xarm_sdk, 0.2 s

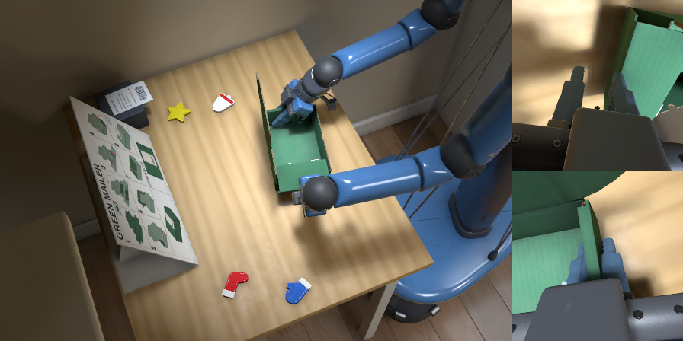R 531 -110 25, 58 2 -81, 4 -100 0, 14. L 491 166 68, 3 -45 -89, 4 -89 45, 30. Base. Camera 656 898 1468, -3 -51 -86, -99 11 -3
right.set_servo_cartesian([531.1, -109.8, 25.3, 180.0, -35.6, 2.1])
right.set_gripper_position(124)
left.set_servo_cartesian([490.8, 165.6, 68.1, 153.5, -0.4, 2.7])
left.set_gripper_position(272)
base.move(0.0, 0.0, 0.0)

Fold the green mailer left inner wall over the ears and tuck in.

right.set_servo_cartesian([531.6, -110.6, 17.6, 179.9, -37.1, 2.0])
right.set_gripper_position(103)
left.set_servo_cartesian([492.3, 146.2, 68.3, 147.4, -0.2, 2.7])
left.set_gripper_position(275)
